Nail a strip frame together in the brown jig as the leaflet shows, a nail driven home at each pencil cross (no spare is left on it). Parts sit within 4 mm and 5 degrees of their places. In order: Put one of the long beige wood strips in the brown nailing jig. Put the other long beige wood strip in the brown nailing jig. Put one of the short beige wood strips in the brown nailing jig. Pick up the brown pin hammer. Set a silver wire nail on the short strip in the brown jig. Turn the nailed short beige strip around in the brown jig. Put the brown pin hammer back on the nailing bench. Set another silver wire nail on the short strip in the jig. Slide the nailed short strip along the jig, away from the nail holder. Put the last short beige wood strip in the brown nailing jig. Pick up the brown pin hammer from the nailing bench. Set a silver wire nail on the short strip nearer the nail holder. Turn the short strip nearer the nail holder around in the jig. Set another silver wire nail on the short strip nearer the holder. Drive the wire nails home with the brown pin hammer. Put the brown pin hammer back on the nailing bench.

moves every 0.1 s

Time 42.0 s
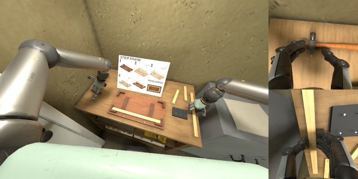C552 R622662324500600500404500528017t500480645i523515646m500515646r477514646e642551265 L424650371452586514528500596046t500533645i523469647m500469646r477397629e421541320 E505552

Rt500516494i500493497m500493497r500493497
hold
hold
R499490499e500493502
R499478497499499500500
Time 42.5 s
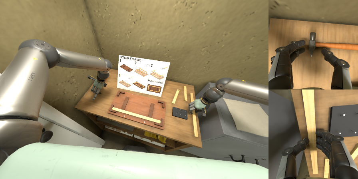C552 R621661324500600500404500528017t500480645i523515646m500515646r477515646e642550264 L424650371452586514528500596046t500533645i523469647m500469646r477397629e420541320 E505552

R502466491500495500500
R504461483500489500500
R500460481500485500500
R492465482499483501500
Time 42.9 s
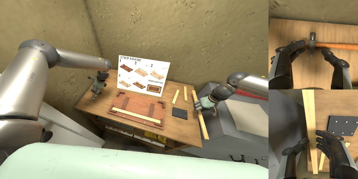C552 R622646318500600500401500514017t500480645i523515646m500515646r477515646e646545255 L424650371452586514528500596046t500533645i523469647m500469646r477397629e420541320 E505552

R483472486499482501500
R475477490499482500500
R469482494499482500500
R465486497499482501500
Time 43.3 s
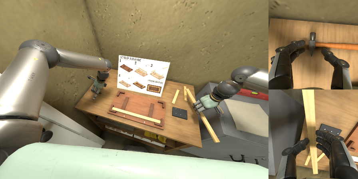C552 R613636314500600499401500487017t500480645i523515646m500515646r477515646e647543253 L424650371452586514528500596046t500533645i523469647m500469646r477397629e420541320 E505552

R462490498499482501500e493490520
R459493500500482501500e489489526
R458495503500482501500
R455498505500482501500
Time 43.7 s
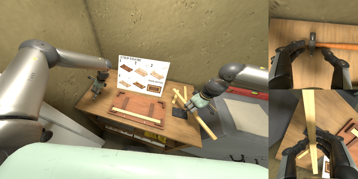C552 R596633314499600499408498461017t500480645i523515646m500515646r477515646e643539263 L424650371452586514528500596046t500533645i523469647m500469646r477397629e421541320 E505552

R454501508500482500500
R453502509500482500500
R452504511501482501500e470495541
R451505513501482501500
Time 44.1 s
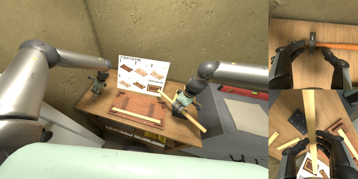C552 R576634318499600499422498438017t500480645i523515646m500515646r477515646e632536280 L424650371452586514528500596046t500533645i523469647m500469646r477397629e421541319 E505552

R451507514501482500500
R450508516500483500500
R451510518500484500500
R452511519501484500500e454504534
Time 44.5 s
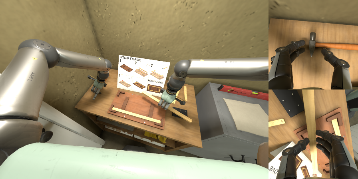C552 R555638326500600498440499420017t500480645i523515646m500515646r477515646e615537297 L424650371452587514528500596046t500533645i523469647m500469646r477397629e421541319 E505552

R453512520501485500500e454505530
R454512522501486500500e454507526
R455513524501487500500e451509523
R457514525501489500500
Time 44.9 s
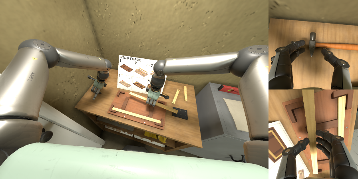C552 R535644335501600499459499409017t500480645i523515646m500515646r477515646e595540308 L424650371452587514528500596046t500533645i523469647m500469646r477397629e421541319 E505552

R459514526501490501500
R464514525501491501500
R472511520501494500500
R480508514501496500500
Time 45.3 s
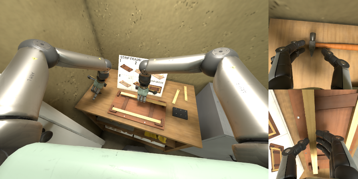C552 R520650346500600499471499404017t500480645i523515646m500515646r477515646e576545313 L424650371452587514528500596046t500533645i523469647m500469646r477397629e421541319 E505552

R490503507
hold
R502499499
hold
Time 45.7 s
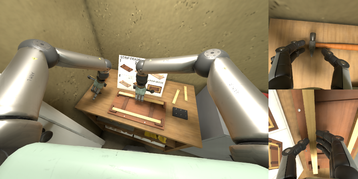C552 R517651348500600500472500404017t500480645i523515646m500515646r477515646e573546314 L424650371452587514528500596046t500533645i523469647m500469646r477397629e421541319 E505552

hold
R503502501
R504504502500501501500
R504503501
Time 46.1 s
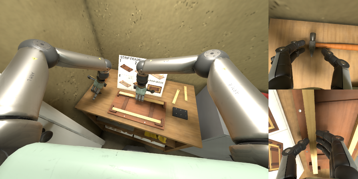C552 R518652349500600499472499404017t500480645i523515646m500515646r477515646e574547314 L424650371452587514528500596046t500533645i523469647m500469646r477397629e421541319 E505552

hold
hold
hold
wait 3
R502499499
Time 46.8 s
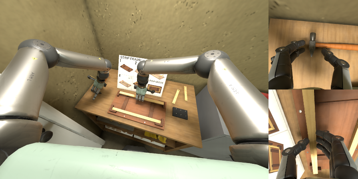C552 R518653349499600500472499404017t500480645i523515646m500515646r477515646e574547314 L424650371452587514528500596046t500533645i523469647m500469646r477397629e421541319 E505552

hold
hold
hold
R499501499
R498504499500499500500
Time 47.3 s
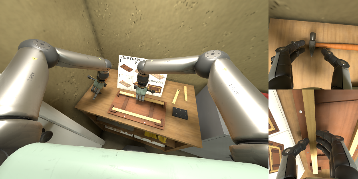C552 R518653349499600500471499404017t500480645i523515646m500515646r477515646e574547314 L424650371452587514528500596046t500533645i523469647m500469646r477397629e421541319 E505552

R498507498
R500508498
R501508499
R501508499
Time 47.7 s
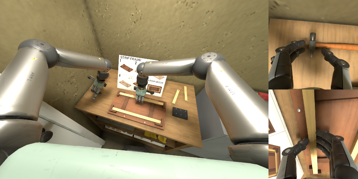C552 R517656349500600499472499404017t500480645i523515646m500515646r477515646e573549314 L424650371452587514528500596046t500533645i523469647m500469646r477397629e421541319 E505552

hold
R500500499501500500500
hold
R501499499
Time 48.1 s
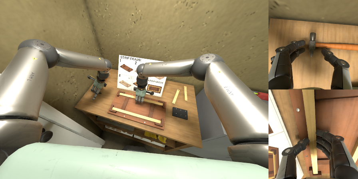C552 R517658349500600500472500404017t500480645i523515646m500515646r477515646e572550314 L424650371452587514528500596046t500533645i523469647m500469646r477397629e421541319 E505552

Rt500511496i500494498m500494498r500494498
Rt500504499i500498499m500498499r500498499
Rt500499500i500501500m500501500r500501500
hold
Rt500499500i500501500m500501500r500501500
Rt500499500i500501500m500501500r500501500
Rt500497500i500503500m500503500r500503500
Rt500492500i500507500m500508500r500508500
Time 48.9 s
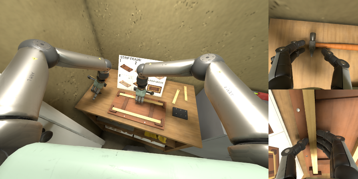C552 R517658349500600500472500404022t500478645i523518646m500518647r477517647e572550314 L424650371452587514528500596046t500533645i523469647m500469646r477397629e421541319 E505552

Rt500490500i500509500m500509500r500509500
Rt500493500
Rt500497500m500504500r500504500
Rt500501500r500502500
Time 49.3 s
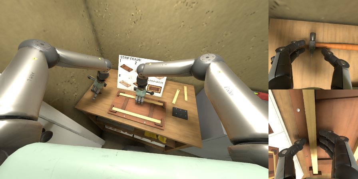C552 R517658349500600500472500404038t500470645i523526647m500526647r477526647e572550314 L424650371452587514528500596046t500533645i523469647m500469646r477397629e421541319 E505552

hold
hold
R501491498
R501483498
R501476499
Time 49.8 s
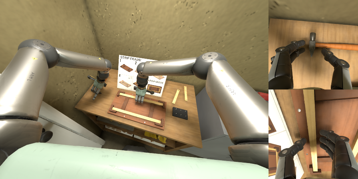C552 R517654349500600500472500404037t500471645i523527647m500527647r477527647e573548314 L424650371452587514528500596046t500533645i523469647m500469646r477397629e421541319 E505552

R500474499
R501476499e498485499
R500482499e498487499
R500489499
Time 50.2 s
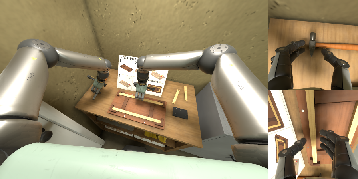C552 R517644349500600500472500404037t500471645i523527647m500527647r477527647e574541313 L424649371452587514528500596046t500533645i523469647m500469646r477397629e421540319 E505552

hold
hold
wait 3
Rt500498501i500504501m500503501r500504501
Rt500486504i500517503m500514503r500517503
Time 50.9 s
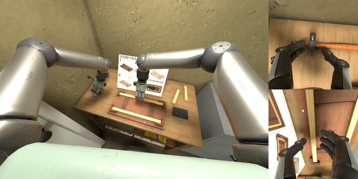C552 R517643349500600500472500404038t500471645i523527647m500527647r477527647e575540313 L424649371452587514528500596046t500533645i523469647m500469646r477397629e421540319 E505552

Rt500473504i500544501m500529503r500544501
Rt500461501i500567485m500536501r500567485
Rt500465498i500557481m500535497r500557481
Rt500477496
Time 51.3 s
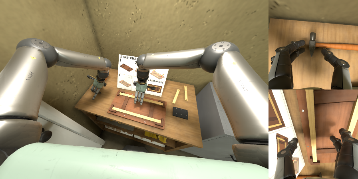C552 R517643349500600500472500404106t500438649i523588640m500562650r477588640e574540313 L424649371452587514528500596046t500533645i523469647m500469646r477397629e421540319 E505552

Rt500486496i500514490r500515489
Rt500491497i500506495
Rt500495498
R506494499500502500500t500502499m500497500
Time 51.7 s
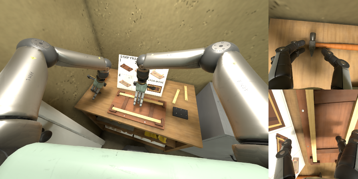C552 R517643349500600500472500404126t500424645i523602630m500573647r477602630e575540313 L424649371452587514528500596046t500533645i523469647m500469646r477397629e421540319 E505552

R515486499500505500500t500507500m500493500
R526477499500509500500t500510500m500490500
R537472499500512500500t500510499m500490499
R544471499500515500500t500509499m500490499
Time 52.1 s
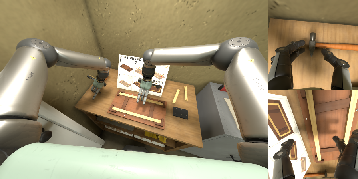C552 R527634349500600500461500408111t500434646i523602629m500563647r477602630e585535311 L424649371452587514528500596046t500533645i523469647m500469646r477397629e421540319 E505552

R547473499500517500500t500508499m500490499e536480485
R547478499501518500500t500506500m500489500e531478484
R546483500501519499500t500506500m500489500e530485484
R544488499500518499500t500507500m500488498
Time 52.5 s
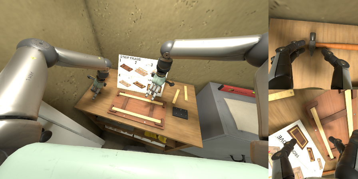C552 R547625350500600502438501422091t500442645i523602629m500551646r477602629e600527304 L424649371452587514528500596046t500533645i523469647m500469646r477397629e420540319 E505552

R544492500500518500500t500508500m500488494
R545495501501519500500t500508500m500488489
R545497500501519500500t500509500m500489487
R544500500501518500500t500509497m500490490
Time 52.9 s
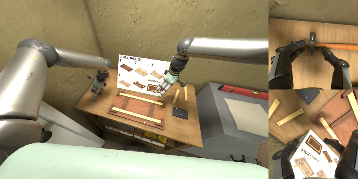C552 R566623350500600503419502442067t500450645i523602629m500535636r477602629e613528296 L424649371452587514528500596046t500533645i523469647m500469646r477397629e420540319 E505552

R543503501501518499500t500509493m500490494e518504487
R544506502501519499500t500509490m500492498e516505488
R542508503500518500500t500509487m500497499e514508490
R544512504500519500500t500510489m500497500e513510491
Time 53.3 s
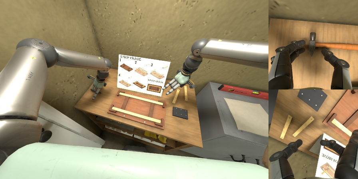C552 R585625352501600503406502467045t500462636i523602629m500525631r477602629e621530290 L424649371452587514528500596046t500533645i523469647m500469646r477397629e420540319 E505552

R543514505500518500500t500510493
R545517506500518500500t500508497
R543519507500518501500t500507499
R543523509500518501500t500496503m500496498
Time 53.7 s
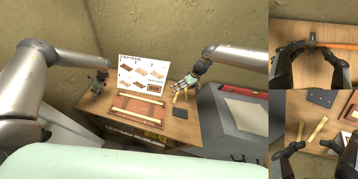C552 R604633355501600502400501494034t500472628i523602629m500524631r477602629e626536287 L424648371452587514528500596046t500533645i523469647m500469646r477397629e420540319 E505552

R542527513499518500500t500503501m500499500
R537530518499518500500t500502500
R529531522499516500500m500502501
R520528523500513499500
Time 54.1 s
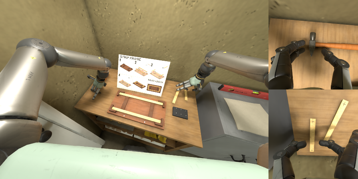C552 R620646363499600500402500520031t500474629i523602629m500523631r477602629e620546294 L424648371452586514528500596046t500533645i523469647m500469646r477397629e420540319 E505552

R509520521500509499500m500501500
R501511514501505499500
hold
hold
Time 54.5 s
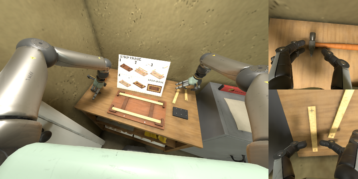C552 R623652369500600500404500529031t500474629i523602629m500523631r477602629e611552300 L424649371452587514528500596046t500533645i523469647m500469646r477397629e420540319 E505552

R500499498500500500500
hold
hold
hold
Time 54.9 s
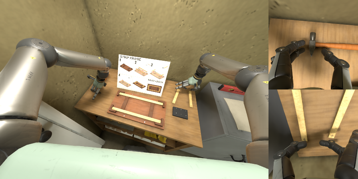C552 R623652370500600499404500529031t500474629i523602629m500523631r477602629e610553301 L424648371452587514528500596046t500533645i523469647m500469646r477397629e420540319 E505552

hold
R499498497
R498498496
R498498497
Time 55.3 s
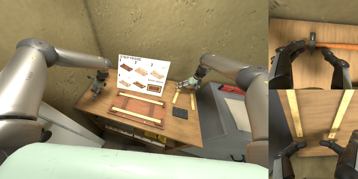C552 R623652369500600500404500529031t500474629i523602629m500523631r477602629e611552300 L424648371452586514528500596046t500533645i523469647m500469646r477397629e420540319 E505552

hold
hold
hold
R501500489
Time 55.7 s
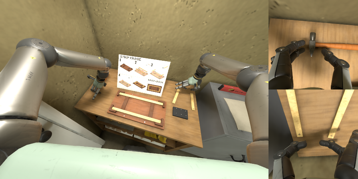C552 R623652369500600499404500529031t500474629i523602629m500523631r477602629e611552300 L424648371452587514528500596046t500533645i523469647m500469646r477397629e420540319 E505552

R504501479
R507502469
R508503465
R509503463500501501500
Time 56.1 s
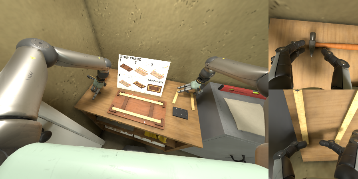C552 R625653358501600500404501529031t500474629i523602629m500523631r477602629e624550290 L424648371452586514528500596046t500533645i523469647m500469646r477397629e420540319 E505552

R508502466
R506502473500501500500
R503501481
R501500490
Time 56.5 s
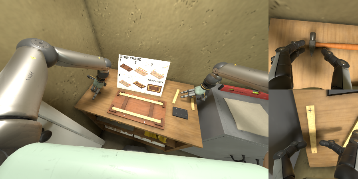C552 R628655347500600500405500531031t500474629i523602629m500523631r477602629e633550280 L424648371452586514528500596046t500533645i523469647m500469646r477397629e420540319 E505552

hold
hold
hold
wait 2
R500499499
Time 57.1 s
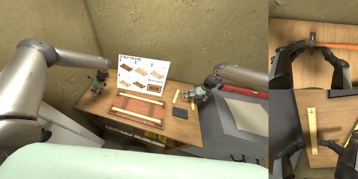C552 R629655346500600500405500530031t500474629i523602629m500523631r477602629e633550280 L424648371452586514528500596046t500533645i523469647m500469646r477397629e420540319 E505552

hold
hold
hold
R498507499
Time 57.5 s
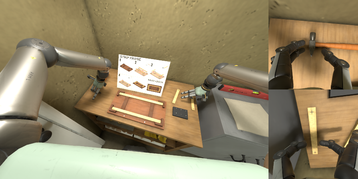C552 R629655346500600500405500530031t500474629i523602629m500523631r477602629e633550280 L424648371452586514528500596046t500533645i523469647m500469646r477397629e420540319 E505552

R498514500
R498517500
R498515500
R499512499e494505506
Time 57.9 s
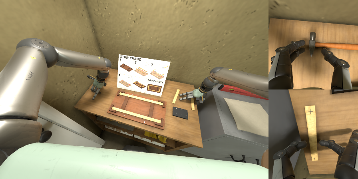C552 R628663347500600500405500530031t500474629i523602629m500523631r477602629e631553282 L424648371452586514528500596046t500533645i523469647m500469646r477397629e420540319 E505552

R499509499
R499504499
R499501498
hold
hold
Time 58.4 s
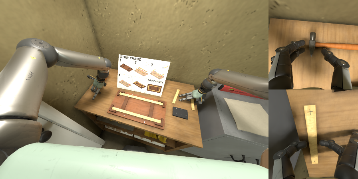C552 R628665347500600500405500530031t500474629i523602629m500523631r477602629e631554282 L424649371452586514528500596046t500533645i523469647m500469646r477397629e420540319 E505552

Rt500502500m500498500
Rt500505500m500495500
hold
Rt500504500m500495500
Rt500503500m500495500
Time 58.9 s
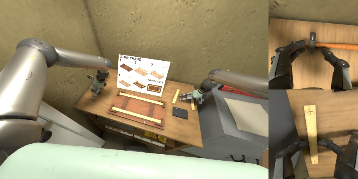C552 R628665347500600500405500530022t500479629i523602629m500518631r477602629e631554282 L424649371452586514528500596046t500533645i523469647m500469646r477397629e420540319 E505552

Rt500503500m500495500
Rt500503500m500495500
Rt500500499m500497499
Rt500503497i500497502m500492495r500498502
Rt500507495i500494505m500487492r500494505
